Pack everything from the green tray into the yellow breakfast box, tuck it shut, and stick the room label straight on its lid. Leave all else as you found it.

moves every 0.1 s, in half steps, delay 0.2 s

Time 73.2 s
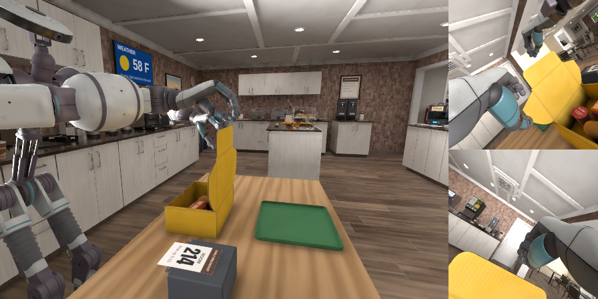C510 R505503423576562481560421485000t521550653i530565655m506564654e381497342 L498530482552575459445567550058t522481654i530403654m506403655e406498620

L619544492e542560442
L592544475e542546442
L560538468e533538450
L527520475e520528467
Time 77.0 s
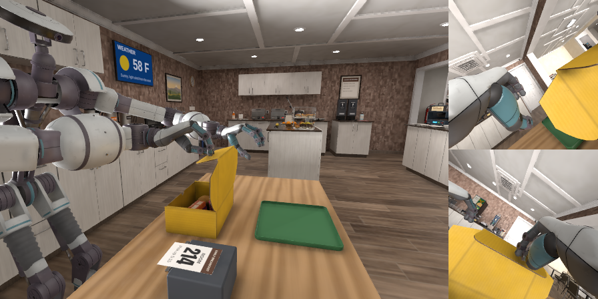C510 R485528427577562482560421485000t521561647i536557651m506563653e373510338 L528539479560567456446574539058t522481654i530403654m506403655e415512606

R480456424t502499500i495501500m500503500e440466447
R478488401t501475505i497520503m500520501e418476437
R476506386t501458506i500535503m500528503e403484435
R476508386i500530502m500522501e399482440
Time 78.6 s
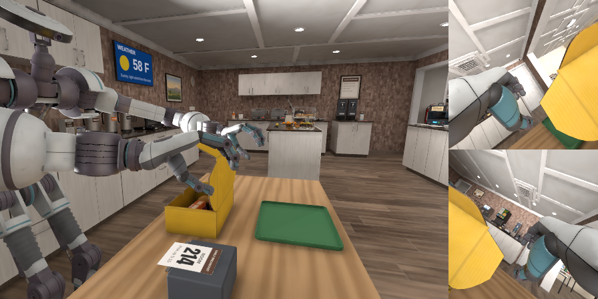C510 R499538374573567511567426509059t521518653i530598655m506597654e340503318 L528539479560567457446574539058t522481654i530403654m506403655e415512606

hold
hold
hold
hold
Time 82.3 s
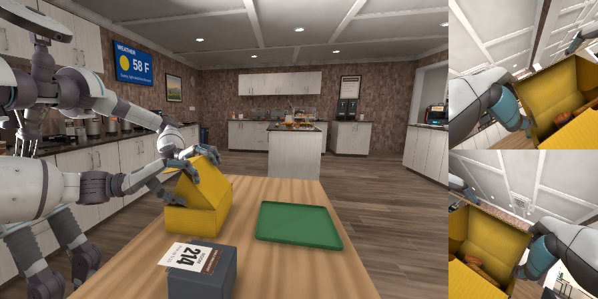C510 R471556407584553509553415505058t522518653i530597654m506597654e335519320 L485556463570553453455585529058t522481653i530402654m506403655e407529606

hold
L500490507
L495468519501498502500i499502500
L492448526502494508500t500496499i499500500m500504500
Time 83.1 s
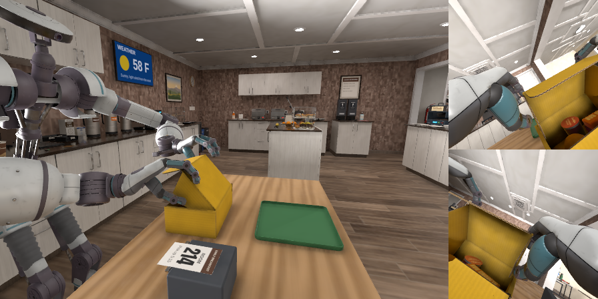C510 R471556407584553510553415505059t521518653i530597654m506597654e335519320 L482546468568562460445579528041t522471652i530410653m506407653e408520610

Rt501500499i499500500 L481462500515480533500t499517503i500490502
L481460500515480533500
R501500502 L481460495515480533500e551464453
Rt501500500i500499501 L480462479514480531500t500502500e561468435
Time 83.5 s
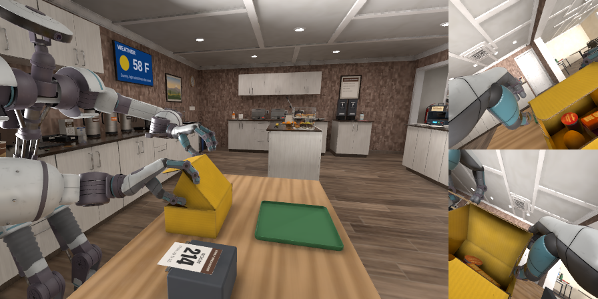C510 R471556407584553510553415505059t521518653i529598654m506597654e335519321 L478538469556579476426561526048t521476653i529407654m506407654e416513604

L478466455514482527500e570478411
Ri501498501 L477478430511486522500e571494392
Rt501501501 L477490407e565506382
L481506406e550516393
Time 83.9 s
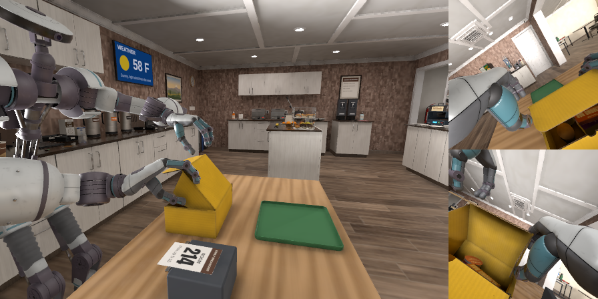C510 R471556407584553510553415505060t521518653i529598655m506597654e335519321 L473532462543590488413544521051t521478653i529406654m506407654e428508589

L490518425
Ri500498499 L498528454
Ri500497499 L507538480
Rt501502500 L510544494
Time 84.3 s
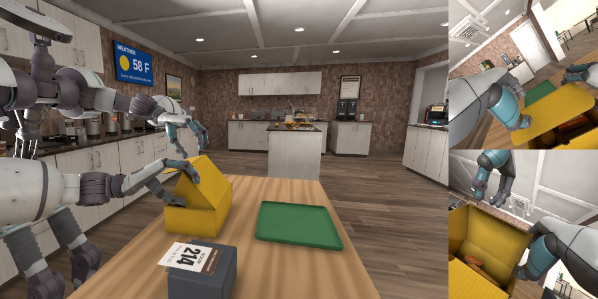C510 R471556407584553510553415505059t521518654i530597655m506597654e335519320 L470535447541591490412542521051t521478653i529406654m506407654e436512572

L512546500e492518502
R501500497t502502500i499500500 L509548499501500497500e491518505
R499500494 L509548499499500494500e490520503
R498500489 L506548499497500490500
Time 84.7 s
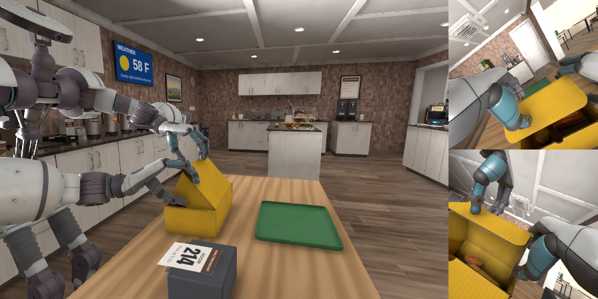C510 R471556407584553510553415505058t521518654i530596654m506597654e335519320 L472544446542590490412543521050t521477653i529406654m506407654e434516572

R496500486i500501500 L504550500497500488500
R495496480 L498552501497500483500t500501501
R492496475 L492552502495500475500
R491498473t499500499e480484491 L484552505492500472500e477542509
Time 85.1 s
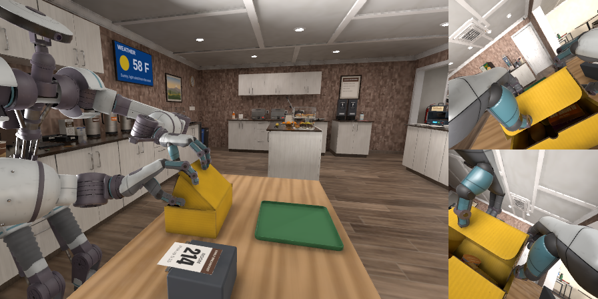C510 R470556404584553510553415505057t523519654i529596654m506597654e333518319 L473553445549587489416550520051t521478653i529406654m506406654e432522572

R491498473 L481546504492500472500i501501500e479538508
R495498480t499499500 L486534504495500480500
R497502490 L494522501498500489500
R501498497 Lt500499499
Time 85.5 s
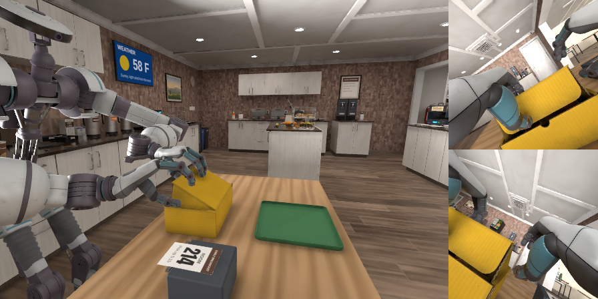C510 R468556399584553510553415504057t522519653i529597654m506597654e329515318 L470561446563576485426564517053t521479654i530405655m506405655e428530574

hold
Li500503500
Lm501503500
hold
Li499504500
R501500497 Lm500503499
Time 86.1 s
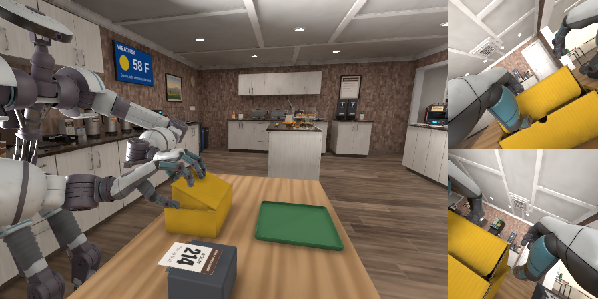C510 R468555399584553510553415505058t522519653i529597654m506597654e329515317 L470561446564575485427566517052t521478653i530405655m506405655e428530574

hold
Lm500503499
hold
Lt500500501i500504500
R501502497 L500504500t500503501i500502500m500501500
R495504480 L490504499502500511500t500504501i500500499m500499500
R490510457500504500500t500502500i500499500m500499500 L479504496504502519500t500503500i501502499m500501500
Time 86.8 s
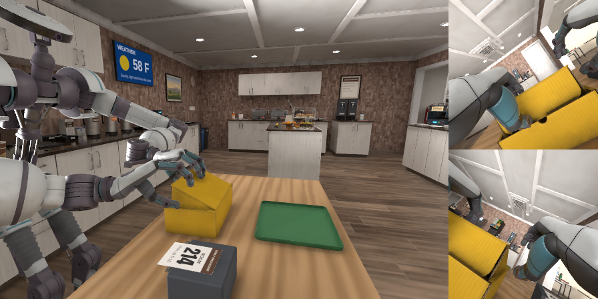C510 R468555399584553510553415505058t522519653i529597654m506597654e328515317 L470561446564575485427566517051t521478653i529406655m506406654e428530574

R485524432500512500500t500505500i500495500m500495500 L473508498508502528500t501507500i501499500m500498500
R481540418500522500500t500509500i500492500m500492500e471500494 L474516499508500533500t500505500i501501500m500500499e509486495
R479550407498532501500t500510500i500490500m500490500e475504497 L479522503509500534500t500510500i500497500m500496500
R479552407498536501500t500511500i500490500m500489500e481510500 L481530504508500533500t499515500i500494500m500493500
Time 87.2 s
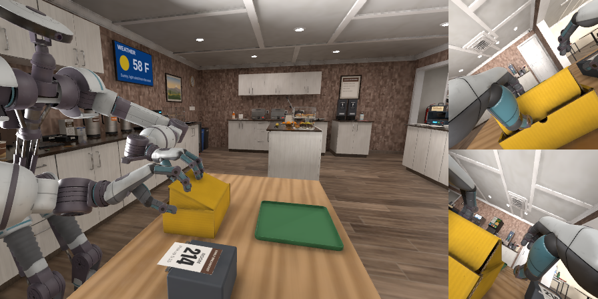C510 R466559389585553505553415502052t522522653i529594654m506594654e322515316 L466562446553584487419555520054t522478653i530404655m506403654e429529573

R477554411498536501500t500502499i500499500m500499500e482516501 L484538505507500526500t499518499i500493500m500493500
R477550416498532501500t501512497i500492498m500496499e484516500 L488548503505500520500t499522500i500495500m500496500
R489538432498522501500t499500500i500498500m500498500e492512502 L490556503505502513500t499527500
R502526452500514500500t499501501i500498501m500496500e498508501 L490564503t500533501
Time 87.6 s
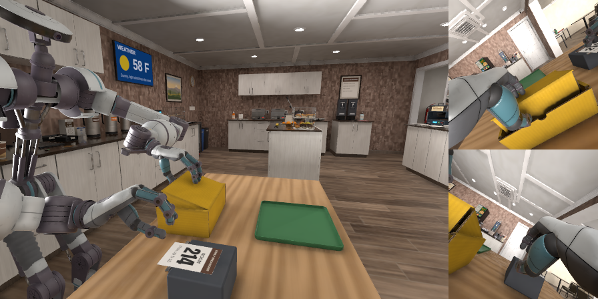C510 R461569370583553485552415490033t522532653i529585654m506585654e318517316 L462565446538592490410539521055t522471651i530397654m506395654e430527572

R508512474t500503500i500499500m500499500 L495562503503500505500t500539501m500503501
Rt502518495i500489497m500494498 Lt500543500i500501500m500505501
Rt500499500i501500500m500501500 L499560503t501549499i500502500m500507501
R508500498t500502500i500498500m500499500 L499558503t501552498i500503500m501507501
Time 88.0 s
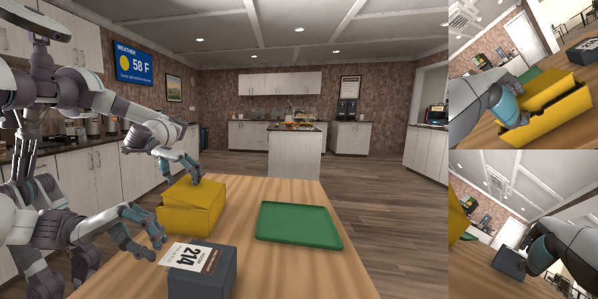C510 R459573361582553479551415486023t522537652i529580654m506582654e318518316 L461566447535593491409536521053t521466650i530394654m505391654e430527572

R506506499t499490503i500505502m500502502 L506504499500500500500t501525503m501500501
Ri500503501m500501501 L508508498500500500500t501509502i500504500m501499500
L508510498t500500501i500504500
Lt501497500i500504500
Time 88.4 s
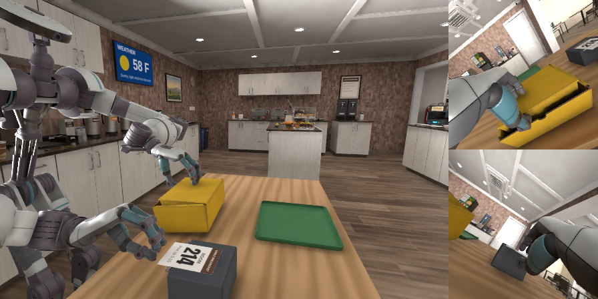C510 R459574361582553478551415486022t522538653i530579654m506581654e318519316 L461564446533594492408534521066t521482653i530397654m506395655e430527571

Lt501500500m500501500
Lt500512500i500499500m500504500
Lt500518501i500496501m500502501
Lt500521501i500496500
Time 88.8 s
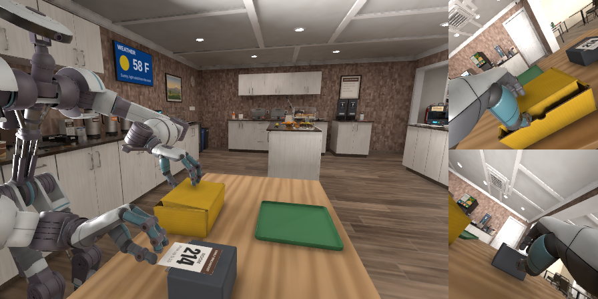C510 R460573361582553478551415486026t521535653i530581655m506582655e318518316 L461565446533594492409535521054t521473652i530401654m506395654e430527572

Lt500522501i500498500
Lt500523501
Lt500523500
Lt500521499
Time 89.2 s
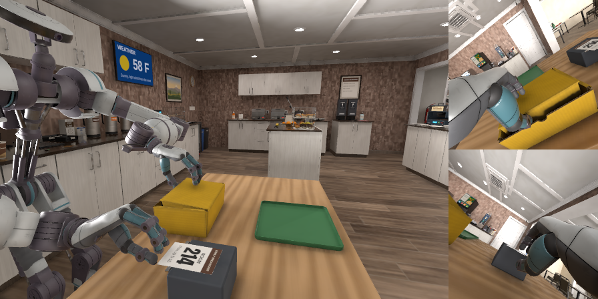C510 R460574361582553478551415486026t521535653i530581655m506582655e318518316 L462564446534594491409535521063t521480653i530397655m506397655e430527572

Lt500519499
Lt500517499
hold
Lt500514499
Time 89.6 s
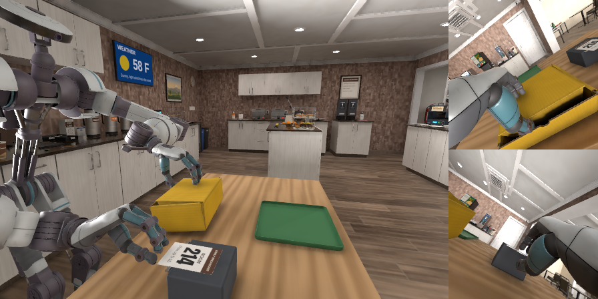C510 R460574361582553478551415486026t521535653i530581655m506582655e318518316 L462564446534594491409535521072t521489653i530397655m506397655e430527572

L502516499501500502500t500513499
L506516499501500506500t500512499e502494499
L512518497503500510500
L514520496503502512500t500511499m499500499
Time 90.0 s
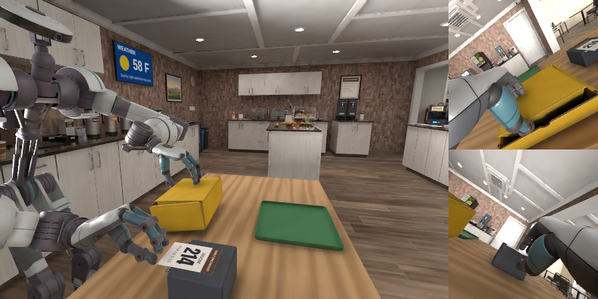C510 R460574361582553478551415486026t521535653i530581655m506582655e318518316 L462564446532594492408534521073t521490653i530397655m506397655e430526571

L514522496504502514500
L517522497504500514500t501510499
L512518497505500516500t501509499
L506514499505500516500
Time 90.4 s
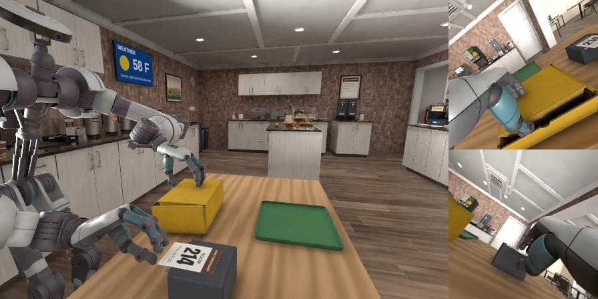C510 R460574361582553478551415486026t521535653i530581655m506582655e318518316 L465565445523597494405524522073t521490653i530397655m505396654e432524570

L502508499506500517500t501508500m501501501
L500502500505500520500
L500500500507502526500t500506500e511482491
L500502500506502529500t499505500
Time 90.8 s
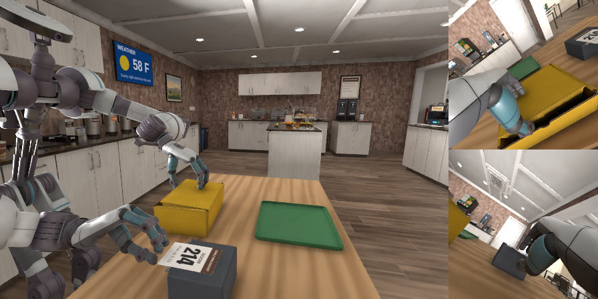C510 R460574361582553478551415486026t521535653i530581655m506582655e318518316 L467566445513599497403514522074t522491653i530397654m506396653e433523568

L500506500507500526500t499504499m500501502
hold
Lt499504499
Lm500503503
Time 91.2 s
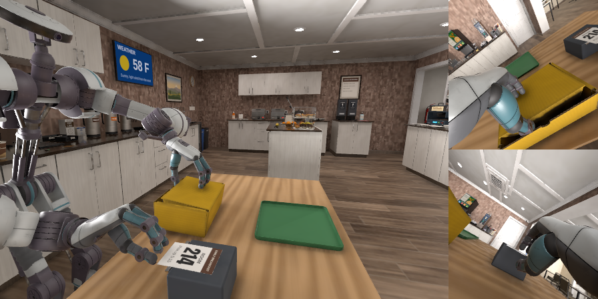C510 R460574361582553478551415486026t521535653i530581655m506582655e318518316 L467563445505600499403505522074t522489653i530395654m506395653e435520567

Lt499503500i499503501
L494516501503500512500t499502500i499503500
L494518501499500503500m500504502
L492518502499500494500t499501500i499503500m500504502
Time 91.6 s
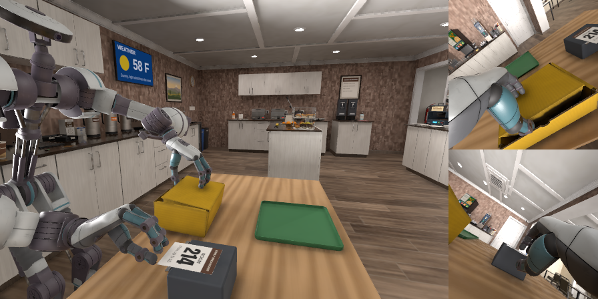C510 R460574361582553478551415486026t521535653i530581655m506582655e318518316 L467563445505600499403506523073t522489653i530396655m506395654e434520567

L490518503499500494500i500501500
L490518503498500497500t499498500i500499500
L492518502499502498500t499497500
L492516502498502497500t499496500i501499500
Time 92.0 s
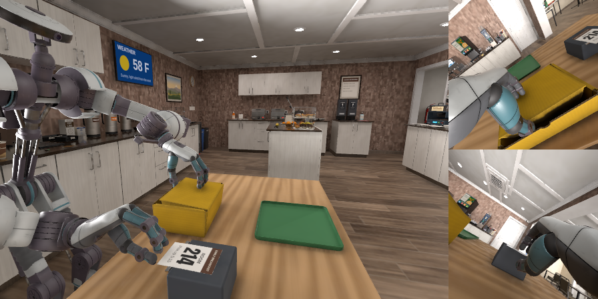C510 R460573361582553478551415486026t521535653i530581655m506582655e318518316 L466565445515599497404515522073t522492653i529398655m506398655e433523569

L492508502498500492500t498495500e497502507
L492504502497500483500t499495500m500501500
L490500503496500474500t499496500
L489498504495500468500m500498499
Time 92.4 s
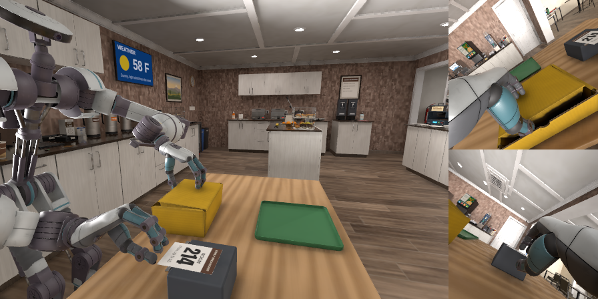C510 R460574361582553478551415486026t521535653i530581655m506582655e318518316 L464566446521598495405522522070t521489653i530397655m506398656e432524570

L488496503494500466500t499497501m500498499
L488496503493500465500e490518506
L488498503493500465500e490516506
L488498503493500465500t500499500
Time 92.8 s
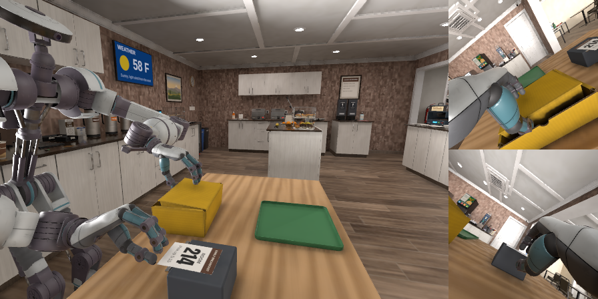C510 R460574361582553478551415486026t521535653i530581655m506582655e318518316 L462563446540591492411541521068t521486653i530397655m506397655e430527571

L488500503495500468500
L492500502496500474500
L495498503t500502500
L498494501
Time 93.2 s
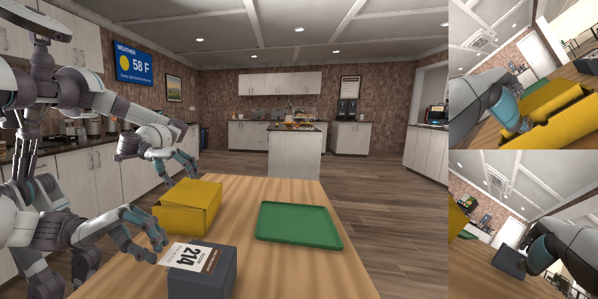C510 R460574361582553478551415486026t521535653i530581655m506582655e318518316 L460561446559580488422560518066t521484653i530397655m506397655e428531571

L497488502t500503501
L496486500t500503501
Lt500502500
L498498501
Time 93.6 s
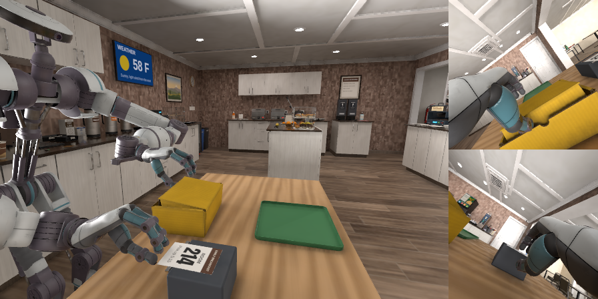C510 R460574361582553478551415486026t521535653i530581655m506582655e318518316 L459559447562578488424563518069t521487654i530397655m506397655e428531572

hold
hold
L487496501e503496498
L474494499500500504500e505498492
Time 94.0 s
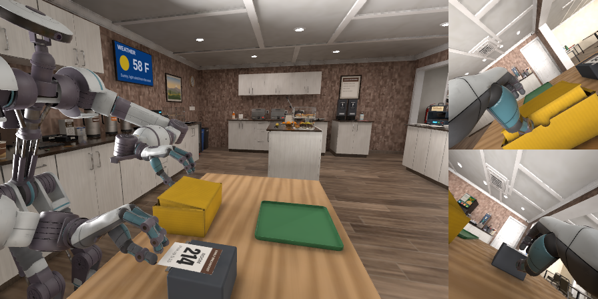C510 R460574361582553478551415486026t521535653i530581655m506582655e318518316 L459558447562577488425563518070t521488653i530397655m506397655e428531572

L471502490501498513500e507504480
L477516477503496524500e507512465
L483526468503496528500e509514457
L488530468504496530500
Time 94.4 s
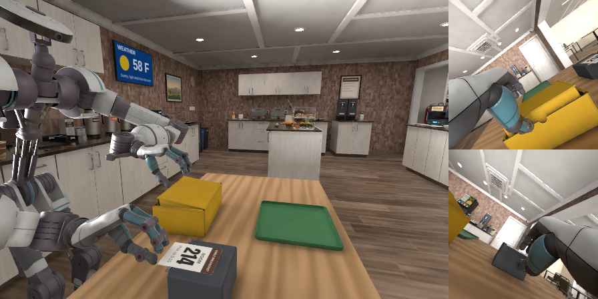C510 R460573361582553478551415486026t521535653i530581655m506582655e318518316 L453559445556582489420557517070t521488653i530397655m506397655e429531568

L492528475505498525500
L493520481504498519500
L496520489501500513500
L495522491500500512500
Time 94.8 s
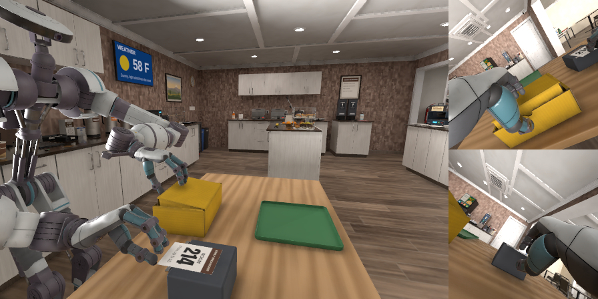C510 R460574361582553478551415486026t521535653i530581655m506582655e318518316 L451565440541591493411541517070t521488653i530397655m506397655e430534561

L497526495501500509500
L496528498501500506500
L498528501e497504502
L498524501501500502500
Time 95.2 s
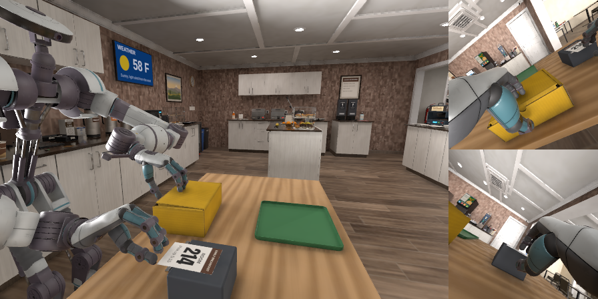C510 R460574361582553478551415486026t521535653i530581655m506582655e318518316 L450570439535593493408536517070t521488653i530397655m505396655e429537560

L498520501
L500518500500500504500m501502500
hold
Lm501505501
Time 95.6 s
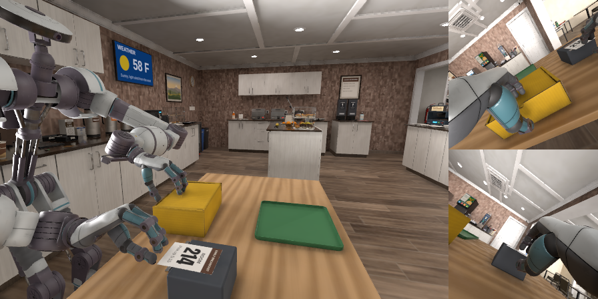C510 R460574361582553478551415486026t521535653i530581655m506582655e318518316 L449571439536593493409537517073t521488653i530396655m505393654e429537560

Li499501500m501505501
Lm501506501
hold
Lm501507501
Li500502500
L504508500500502504500m501508502
L506496499501502502500
R502500499 L515496498498502492500i501500500m501508501
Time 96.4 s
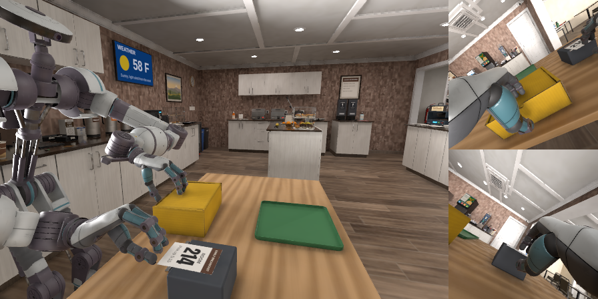C510 R460574361582553478551415486026t521535653i530581655m506582655e318518316 L449571439537593493409537517072t521488653i530397655m506394654e429537560

L526506493495500480500i500499500
L532512495495500475500m500499499e496502505
L529510494496502481500m499496499
L532506495m499495500
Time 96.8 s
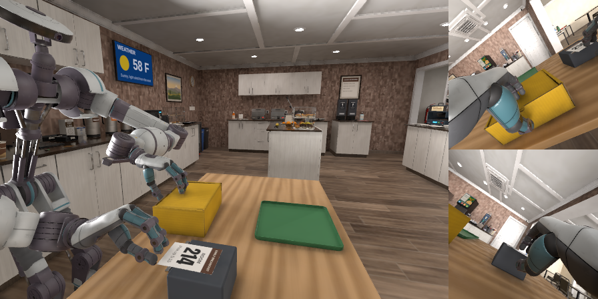C510 R460574361582553478551415486026t521535653i530581655m506582655e318518316 L453571438545589491413546517067t521488653i530397655m507403655e429538560

L529504494498500497500
L531500493t500499500m500498500
L529500494t500498500
L529500494e508488498
